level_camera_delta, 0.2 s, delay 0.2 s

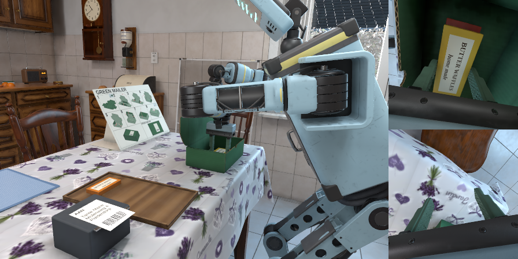R 116 243 1408, 1 100 1, 94 -2 33, 75. L 117 353 1073, 0 100 0, -90 0 44, 57. Base. Camera 394, 1 24 97, 100 -3 0

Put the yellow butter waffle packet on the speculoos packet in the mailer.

R500500500 L500505500500500500498 B500500500
